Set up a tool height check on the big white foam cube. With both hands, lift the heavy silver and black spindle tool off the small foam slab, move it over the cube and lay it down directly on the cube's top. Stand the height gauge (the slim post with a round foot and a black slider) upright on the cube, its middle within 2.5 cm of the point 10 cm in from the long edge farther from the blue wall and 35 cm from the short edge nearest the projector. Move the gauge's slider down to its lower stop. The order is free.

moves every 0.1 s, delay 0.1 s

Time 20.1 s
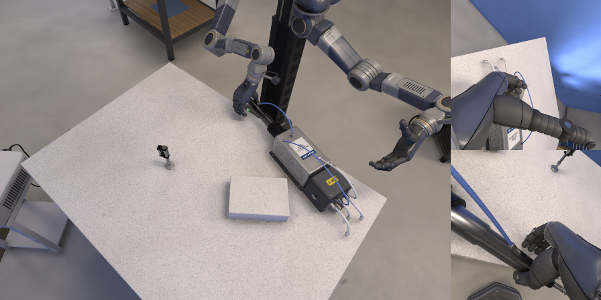C557 R527727451522597506422521440045t514516624i521575626m504575625r488576622l472577609e493698524 L614672365400500499500436577096t580528594i522402626m504405625r488405623l471397603e631680453

R491492494499497500500t501507500
R501485502499502500500
R504480505
R504479505500502500500e501488493
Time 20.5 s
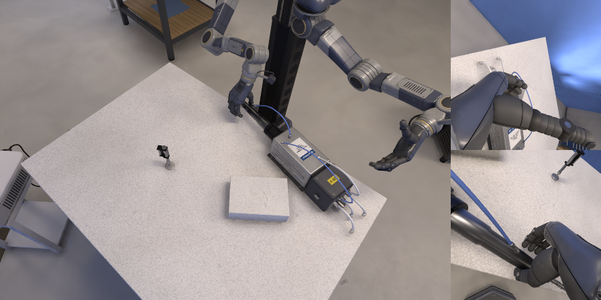C557 R524723448521598506424520438040t515520624i521575626m504575625r488576622l472577609e490696523 L614672365400499499500436577096t580528594i522402626m504405625r488405623l471397603e631680453

R503486504
Rt500500499
R501499502t500496500
Rt499495500
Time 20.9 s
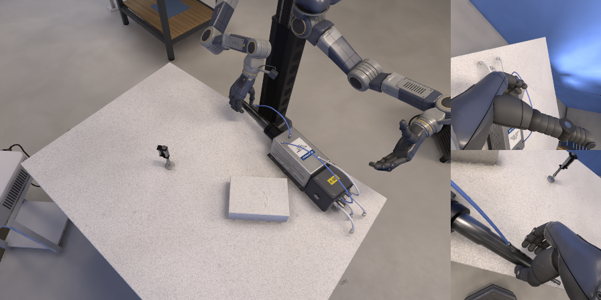C557 R525718449521598506424520439037t516523624i521575626m504575625r488576622l472577609e490693521 L614672365400500499500436577096t580528594i522402626m504405625r488405623l471397603e631680453

hold
hold
L499498503
L500498504
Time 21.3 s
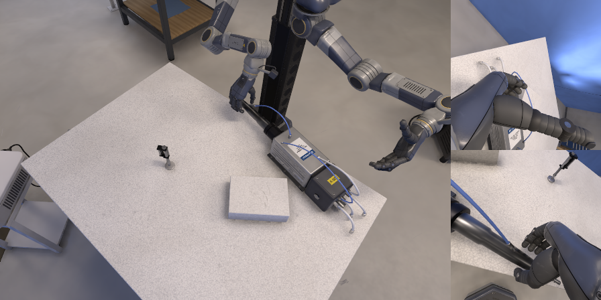C557 R525718449521598506424520439042t515519624i521575626m504575625r488576622l472577609e490693521 L614672365400499499500436577096t580528594i522402626m504405625r488405623l471397603e631680453

hold
hold
hold
R500497501 L499497502
R500491501e501492499 L499491502e499490498
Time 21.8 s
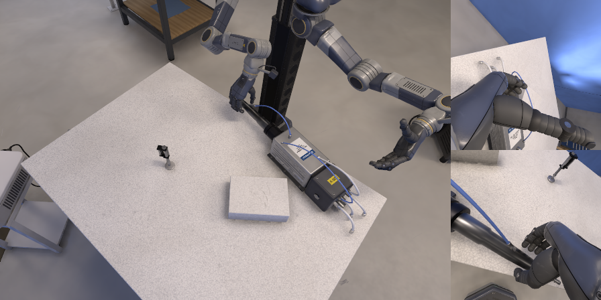C557 R525718449521598506424521439042t515519624i521575626m504575625r488576622l472577609e490693521 L614672365400499499500436577096t580528594i522402626m504405625r488405623l471397603e631680453

R500484502e501484500 L500483502e499482498
R500478502e501478499 L500477502e500476498
R500474502e501476498 L500473503e500474498
R500474502e501476498 L500474502e500475498
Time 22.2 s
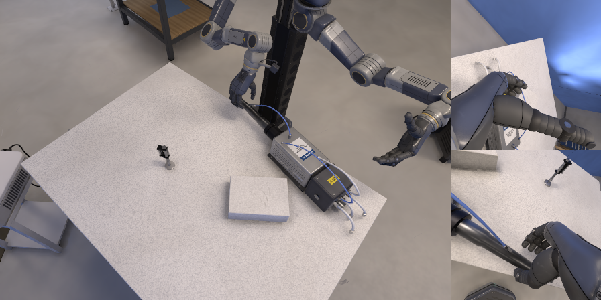C557 R525710449521598506424520439042t515519624i521575626m504575625r488576622l472577609e490687521 L614664365400499499500436577096t580528594i522402626m504405625r488405623l471397603e631674453

R500478501e501479499 L499478502e499477498
R500479501e501479499 L499479502e499478499
R500479501e501479499 L500479502e499477499
R500479502e501479499 L500479502e499477499
